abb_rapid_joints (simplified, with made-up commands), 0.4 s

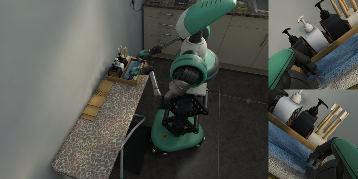R joints -5 64 -28 113 -8 -30 74, 456 -288 815, 34 6 -94, 94 5 34, 3, tips 18 42 122, 24 61 126, 7 59 126, -10 43 56, -22 42 51. L joints 24 10 -65 94 -30 -65 71, 459 -87 816, 37 -7 -93, -93 8 -37, 2, tips 17 -42 122, 23 -60 126, 6 -58 125, -10 -43 56, -22 -42 51. Torso joints 310. Base. Camera 77 931 1903, 23 -61 -76, -95 -30 -5
T_ROB_R: MoveAbsJ [-5.2,64.0,-27.9,113.4,-8.0,-29.8,73.7], v10, fine, tool0;
T_ROB_R: g_MoveTo 3.3;
T_ROB_R: Set_thumb [18.2,41.8,122.3];
T_ROB_R: Set_index [23.8,61.0,126.0];
T_ROB_R: Set_middle [6.6,59.3,125.9];
T_ROB_R: Set_ring [-10.1,43.4,55.7];
T_ROB_R: Set_little [-21.9,41.7,51.0];
T_ROB_L: MoveAbsJ [23.8,9.5,-64.7,94.0,-30.4,-65.1,70.9], v10, fine, tool0;
T_ROB_L: g_MoveTo 1.6;
T_ROB_L: Set_thumb [16.7,-42.5,121.8];
T_ROB_L: Set_index [23.1,-60.0,125.7];
T_ROB_L: Set_middle [6.0,-58.2,124.9];
T_ROB_L: Set_ring [-10.5,-43.3,55.7];
T_ROB_L: Set_little [-22.0,-41.8,51.0];
Set_torso [309.8];
Set_base [0.0,0.0,0.0];

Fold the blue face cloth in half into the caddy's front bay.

T_ROB_R: MoveAbsJ [-5.1,63.5,-28.4,112.7,-8.0,-29.6,73.3], v20, fine, tool0;
T_ROB_R: g_MoveTo 0.0;
T_ROB_R: Set_thumb [17.6,58.0,115.5];
T_ROB_R: Set_index [21.6,48.2,121.5];
T_ROB_R: Set_middle [5.4,48.7,120.5];
T_ROB_R: Set_ring [-10.2,43.7,55.4];
T_ROB_R: Set_little [-21.4,41.5,51.3];
T_ROB_L: MoveAbsJ [23.7,8.7,-64.6,93.0,-29.8,-65.9,70.5], v20, fine, tool0;
T_ROB_L: g_MoveTo 0.0;
T_ROB_L: Set_thumb [17.1,-57.8,115.2];
T_ROB_L: Set_index [21.3,-48.2,121.4];
T_ROB_L: Set_middle [5.8,-49.1,120.2];
T_ROB_L: Set_ring [-10.7,-43.7,55.4];
T_ROB_L: Set_little [-21.3,-40.9,51.7];
Set_base [0.0,-0.1,0.0];
